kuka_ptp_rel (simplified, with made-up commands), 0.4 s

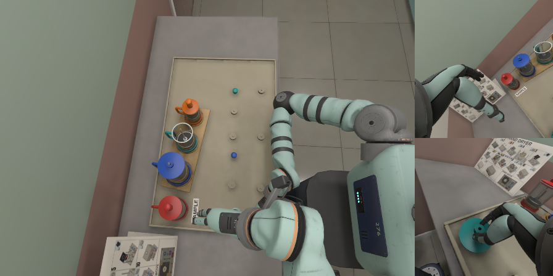R joints 47 39 -64 131 53 -76 94, 322 25 919, -21 36 -91, 87 49 0, 12, tips 13 23 105, 13 58 106, 5 37 62. L joints 136 50 -88 93 130 -99 102, 467 34 1310, 0 0 -100, -100 0 0, 81, tips 13 10 103, 18 -89 104, 3 -90 105. Torso joints 285. Base. Camera 462 37 1854, 8 -31 -95, -100 -7 -7

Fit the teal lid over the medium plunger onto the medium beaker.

R: PTP_REL {A1 2.73, A2 0.73, A3 1.56, A4 1.84, A5 4.09, A6 -2.59, A7 2.07}
R: GRIP(0.0)
R: SET_thumb({thumb_x 0.9, thumb_y 10.0, thumb_z -3.3})
R: SET_index({index_x 1.1, index_y -9.4, index_z -3.4})
R: SET_middle({middle_x 0.1, middle_y 0.1, middle_z -3.7})
L: PTP_REL {A1 0.02, A2 0.06, A3 0.00, A4 0.07, A5 0.01, A6 0.00, A7 0.02}
